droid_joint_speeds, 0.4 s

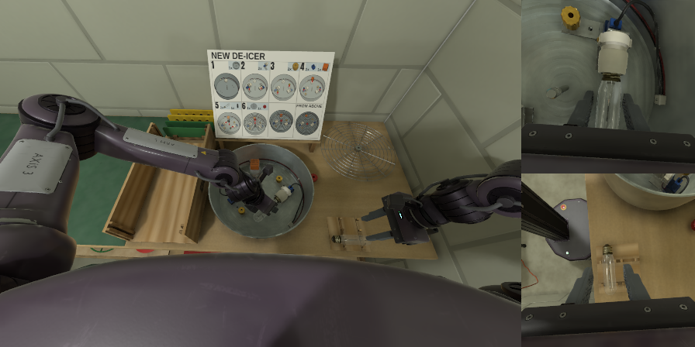R joints 23 107 -50 136 -48 12 -146, 275 -290 156, 0 38 -93, 100 0 0, 43. L joints 82 26 -121 109 -33 -18 -60, 376 -23 42, 12 -40 -91, -68 -70 22, 41. Torso joints 850. Base. Camera 123 2 685, 51 2 -86, 3 -100 0

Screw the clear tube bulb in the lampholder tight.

[0.00, 0.00, 0.00, 0.00, 0.00, 0.00, 0.00, 0.61, -0.35, 0.33, 0.14, -0.55, 0.44, 1.49, -0.22, 0.74, 0.001, 0.000, 0.000, 0.000]
